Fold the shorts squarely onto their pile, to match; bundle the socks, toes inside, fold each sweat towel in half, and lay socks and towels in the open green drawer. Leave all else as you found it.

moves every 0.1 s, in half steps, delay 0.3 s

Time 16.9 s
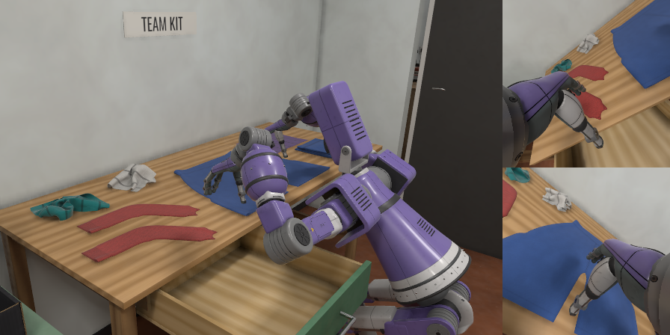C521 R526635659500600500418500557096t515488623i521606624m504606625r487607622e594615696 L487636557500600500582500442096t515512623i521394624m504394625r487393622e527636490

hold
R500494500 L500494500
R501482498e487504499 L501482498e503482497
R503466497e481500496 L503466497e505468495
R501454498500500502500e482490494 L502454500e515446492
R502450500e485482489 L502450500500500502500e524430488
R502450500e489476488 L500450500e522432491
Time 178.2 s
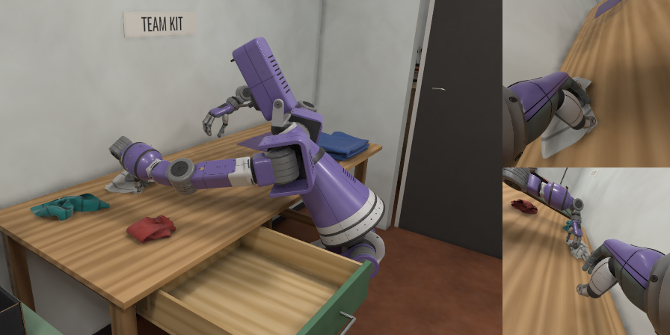C521 R466632708477597487416474453031t515524624i521570625m504570625r488570622e565615740 L399670648500600505488505401029t515475625i521432626m504432625r488431622e451632580

L500508500i500506500m500505500r500505500
Lt500494500i500506500m500505500r500505500
Lt500494500i500506500m500505500r500505500
Lt501494500i500506500m500505500r500505500
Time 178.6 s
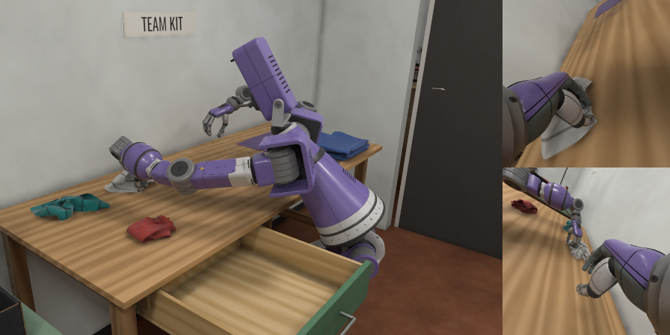C521 R466632708477597487416474453031t515524624i521570625m504570625r488570622e565615740 L399670648500600505488505401015t515470625i521440626m504438625r488438622e451632580

L500510500t501494500i500507500m500505500r500506500
Lt501494500i500507499m500505500r500506500
Lt500493499i500507498m500506499r500506500
Lt500497499i500504499m500506499r500506500
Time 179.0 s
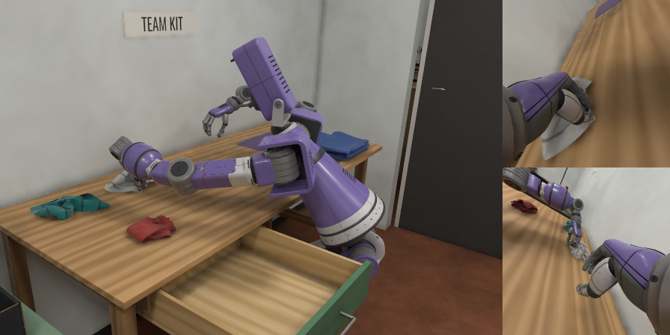C521 R466632708477597487416474453031t515524624i521570625m504570625r488570622e565615740 L399670648500600506488506401004t515464625i521446626m504444626r487445622e451632580

L500508498m500507499
Lt501496499m500504500
L500510498t502483495i499510497m501503498
L500510498t504470488i498517493m501506496
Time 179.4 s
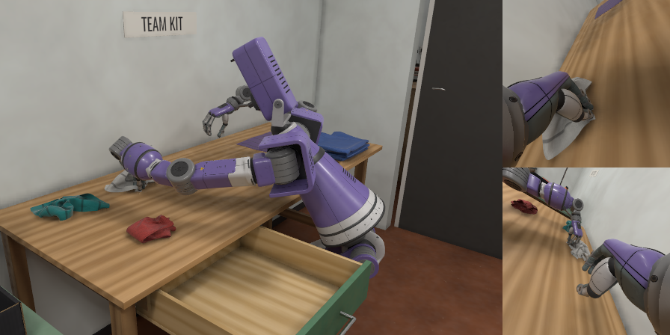C521 R466632708477597487416474453031t515524624i521570625m504570625r488570622e565615740 L399670649500600506488506401000t514463625i522448626m504448626r487451622e451632580

Lt505461481i497522489m501509494
hold
Li499523489m501511494
hold
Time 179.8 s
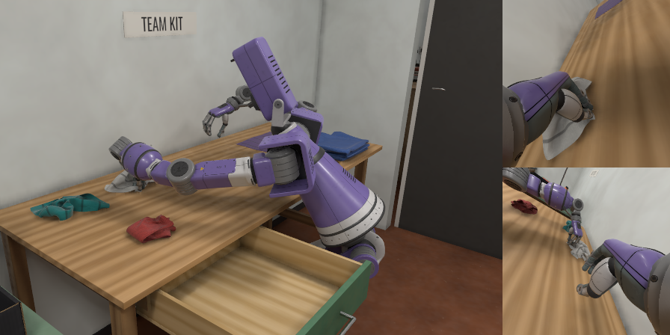C521 R466632708477597487416474453031t515524624i521570625m504570625r488570622e565615740 L399670649500600506488506401000t514462625i520448626m504448626r487452622e451632580

hold
hold
hold
hold
hold
L500510500
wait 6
L502494500500498500500
L504486499500496500500
L506470499502494500500
L506454499504492499500
L505446497506492499500
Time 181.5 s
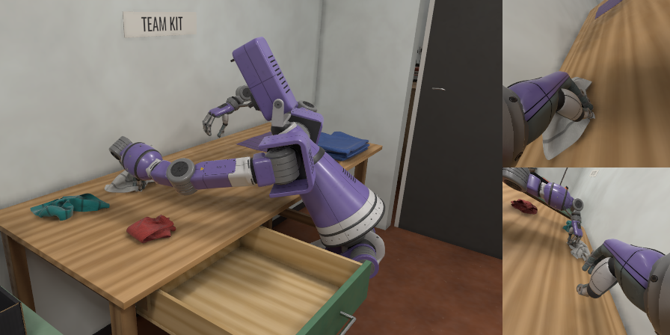C521 R466632708477597487416474453031t515524624i521570625m504570625r488570622e565615740 L399669649500600506489506401000t514461625i521447626m503448626r487453622e451632579

L508448498504492499500
L506460499504492499500
L504468499
L502482500
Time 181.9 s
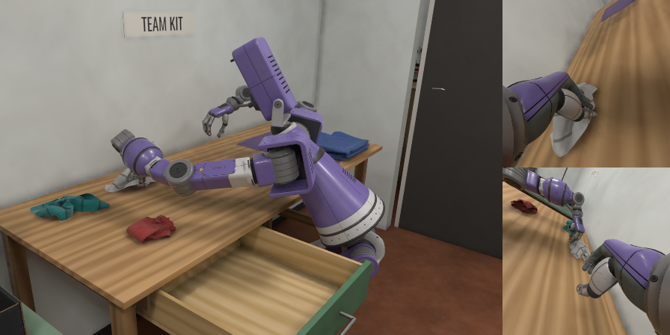C521 R466632708477597487416474453031t515524624i521570625m504570625r488570622e565615740 L400660648500600509494509401000t514461625i521447626m503448626r487453622e450631575

hold
hold
hold
L500498500500498500500
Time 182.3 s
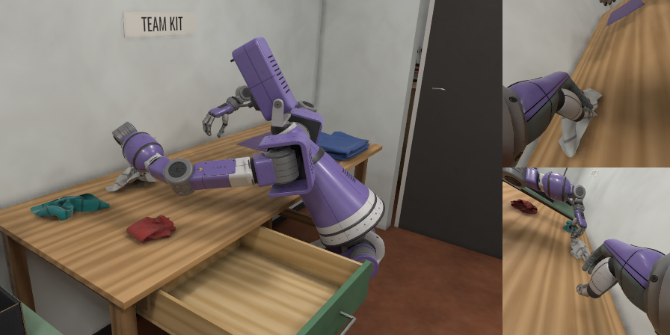C521 R466632708477597487416474453031t515524624i521570625m504570625r488570622e565615740 L401655648500599510497510401000t514461625i521447626m503448626r487453622e450629574

L504486499502496500500
L508470498506492501500
L514450499509488502500
L518436500511484502500
L520428497513482501500e498486464
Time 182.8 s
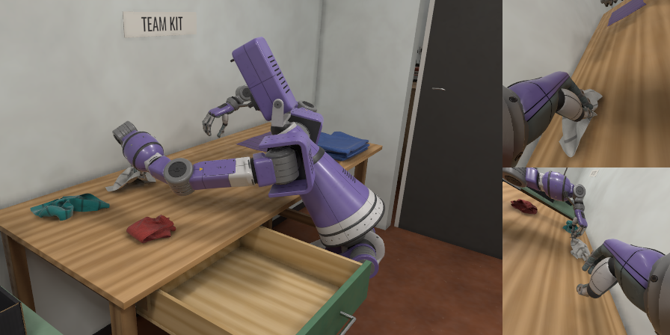C521 R466632708477597487416474453031t515524624i521570625m504570625r488570622e565615740 L402653648500599511499511401000t514461625i521447626m503448626r487453622e450630572

L520428497513482501500
L520428497513482501500
L518426500513482501500
L518426500513482501500
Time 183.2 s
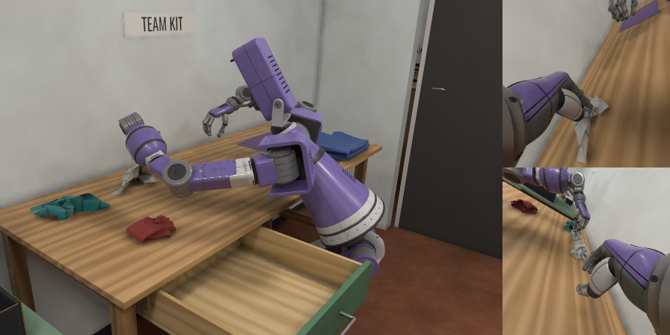C521 R466632708477597487416474453031t515524624i521570625m504570625r488570622e565615740 L405639648497598519510519402000t514461625i521447626m503448626r487453622e450627565

L518430500511482502500
L518430498511482502500
L518428498513484501500
L518428498513486503500e501472485
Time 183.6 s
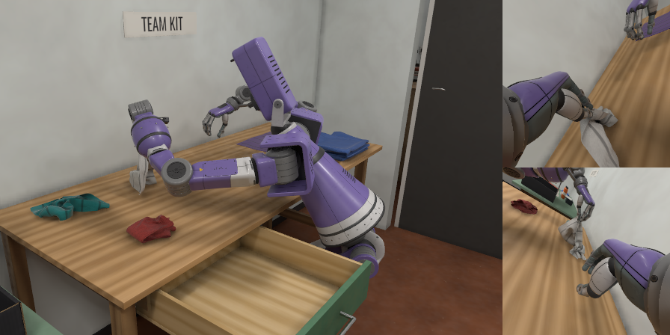C521 R466632708477597487416474453031t515524624i521570625m504570625r488570622e565615740 L409624648493596527523528407000t514461625i521447626m503448626r487453622e450624561

L516428500513486505500
L516428500514486507500
L516428498516486507500
L516426498516486507500
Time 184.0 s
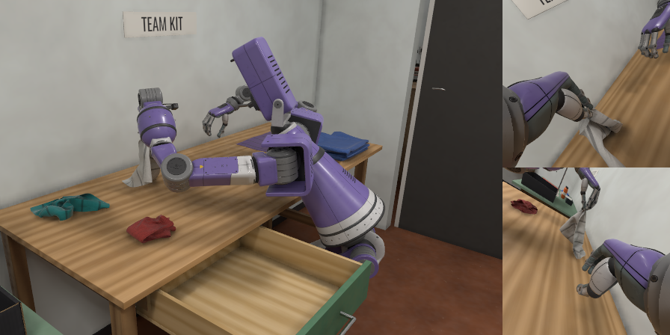C521 R466632708477597487416474453031t515524624i521570625m504570625r488570622e565615740 L413607648487593535534537413000t514460625i521447626m503448626r487453622e450618558

L516428500514486507500
L516428500514488509500
L516430500514488509500
L516426498514486507500
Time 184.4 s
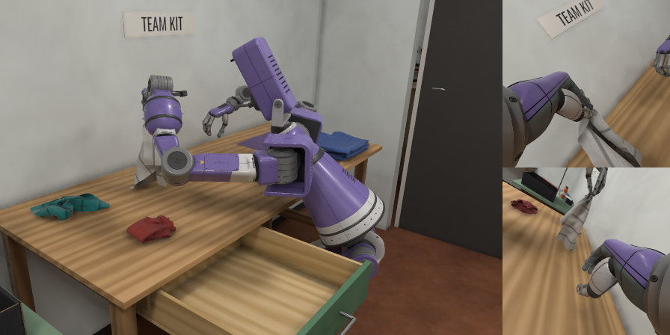C521 R466632708477597487416474453031t515524624i521570625m504570625r488570622e565615740 L416591648478588543540548422000t514460625i521447627m503448626r487453622e450613558

L516432498514486507500
L512442499512490506500
L508458500509492504500e504474499
L502478501e503486495
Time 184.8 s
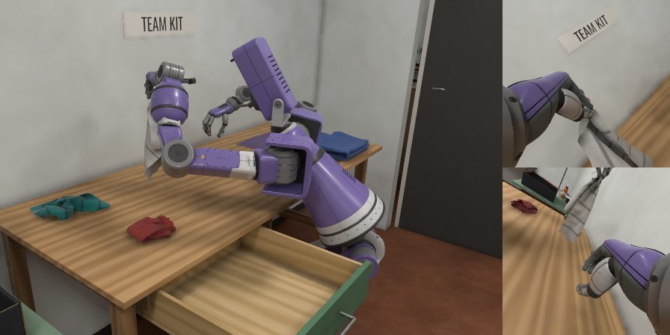C521 R466632708477597487416474453031t515524624i521570625m504570625r488570622e565615740 L419578648470582548544557430000t514460625i521447627m503448626r487453622e450606558

hold
L500500500
hold
hold
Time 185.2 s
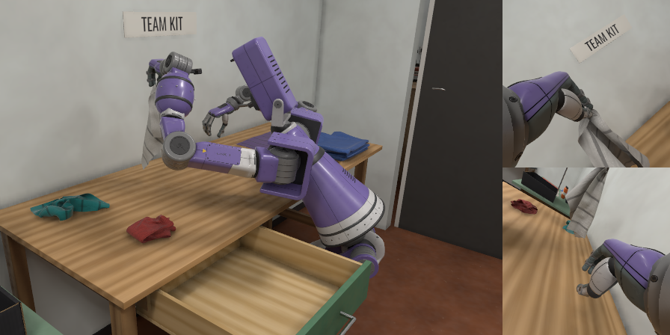C521 R466632708477597487416474453031t515524624i521570625m504570625r488570622e564616740 L420570649466579551545561435000t514460625i521447627m503448626r487453622e451603558

hold
hold
hold
hold
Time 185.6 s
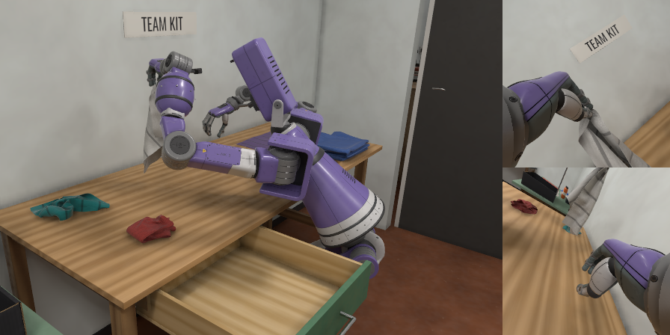C521 R466632708477597487416474453031t515524624i521570625m504570625r488570622e564616740 L420570649466579551545561435000t514460625i521447627m503448626r487453622e451603558

hold
hold
hold
hold
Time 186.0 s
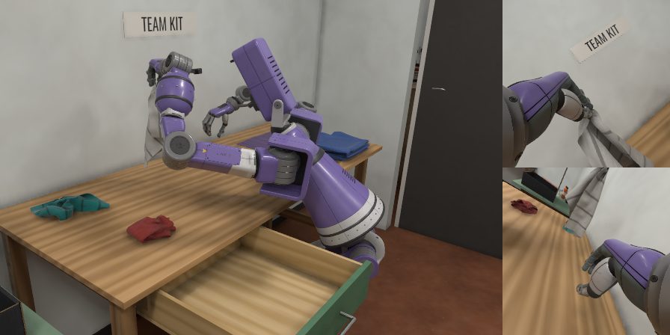C521 R466632708477597487416474453031t515524624i521570625m504570625r488570622e564616740 L420570649466579551545561435000t514460625i521447627m503448626r487453622e451603558

hold
hold
hold
hold
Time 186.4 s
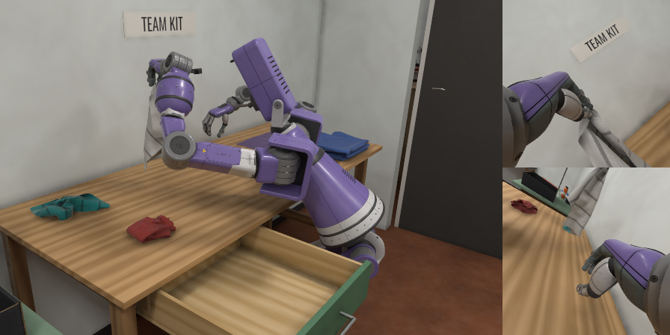C521 R466632708477597487416474453031t515524624i521570625m504570625r488570622e564616740 L420570649466579551545561435000t514460625i521447627m503448626r487453622e451603558

hold
hold
hold
hold
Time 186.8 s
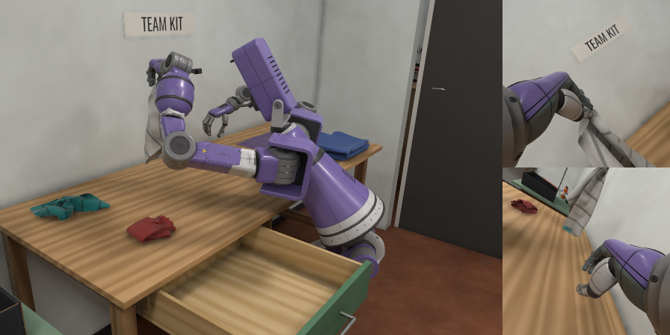C521 R466632708477597487416474453031t515524624i521570625m504570625r488570622e564616740 L420570649466579551545561435000t514460625i521447627m503448626r487453622e451603558

hold
hold
hold
hold
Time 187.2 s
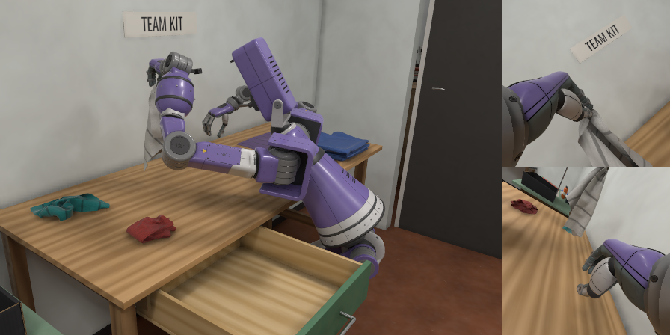C521 R466632708477597487416474453031t515524624i521570625m504570625r488570622e564616740 L420570649466579551545561435000t514460625i521447627m503448626r487453622e451603558

hold
hold
hold
hold
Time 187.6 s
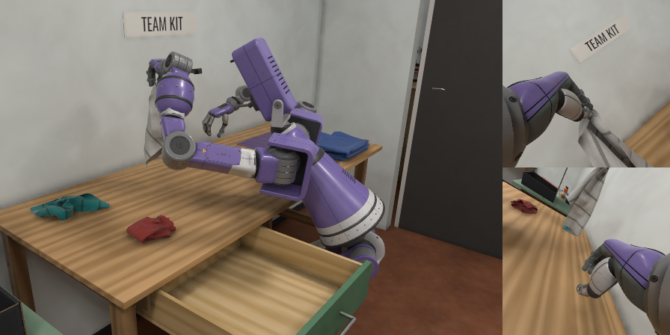C521 R466632708477597487416474453031t515524624i521570625m504570625r488570622e564616740 L420570649466579551545561435000t514460625i521447627m503448626r487453622e451603558

hold
hold
hold
hold
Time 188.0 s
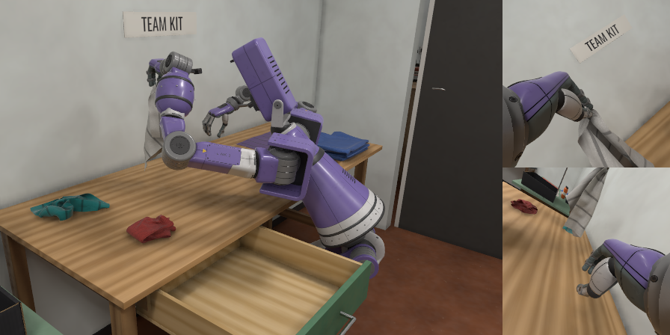C521 R466632708477597487416474453031t515524624i521570625m504570625r488570622e564616740 L420570649466579551545561435000t514460625i521447627m503448626r487453622e451603558

hold
hold
hold
hold
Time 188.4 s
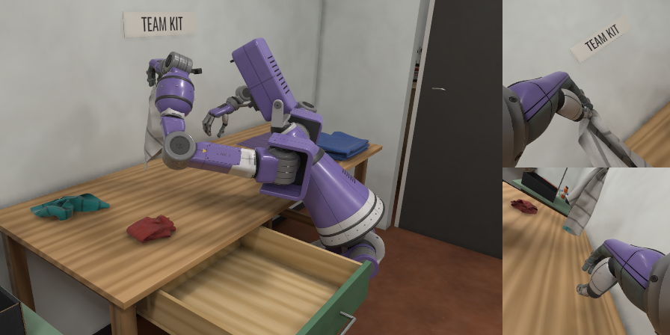C521 R466632708477597487416474453031t515524624i521570625m504570625r488570622e564616740 L420570649466579551545561435000t514460625i521447627m503448626r487453622e451603558

hold
hold
hold
hold
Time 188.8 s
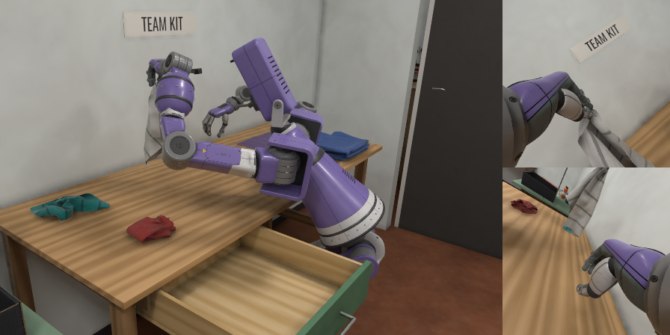C521 R466632708477597487416474453031t515524624i521570625m504570625r488570622e564616740 L420570649466579551545561435000t514460625i521447627m503448626r487453622e451603558

hold
hold
hold
hold
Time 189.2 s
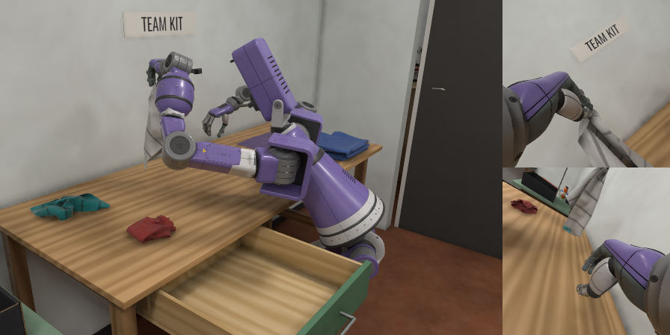C521 R466632708477597487416474453031t515524624i521570625m504570625r488570622e564616740 L420570649466579551545561435000t514460625i521447627m503448626r487453622e451603558

hold
hold
hold
R500500498
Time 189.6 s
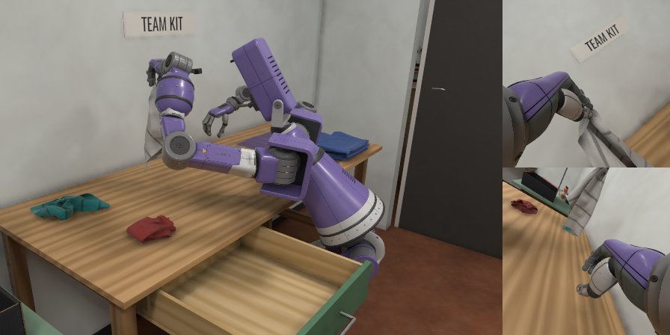C521 R466632708477597487416474453031t515524624i521570625m504570625r488570622e564616740 L420570649466579551545561435000t514460625i521447627m503448626r487453622e451603558

R496498493503496505500 L500500502500498500500
R494496483509490510500 L499498504500496500500
R491496471514484517500 L499496506500492502500
R488494464518482523500 L500496508500490502500
